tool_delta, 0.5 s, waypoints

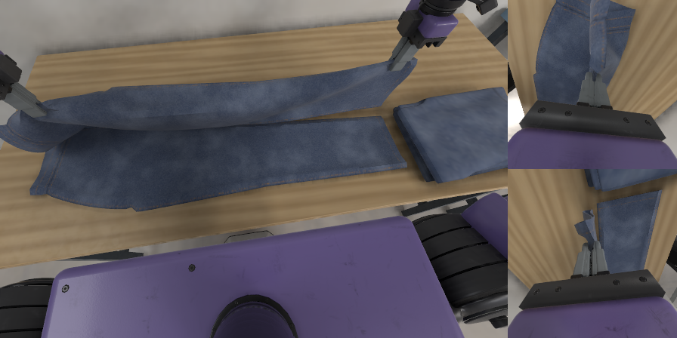R 350 360 446, 0 100 0, 15 0 -99, 7. L -478 362 306, 1 100 0, -23 0 97, 4. Base. Head -9 66. Camera 1346, 0 91 41, 100 0 0

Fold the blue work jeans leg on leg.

R502527508506500500499 L503482510493501504497 B500500499
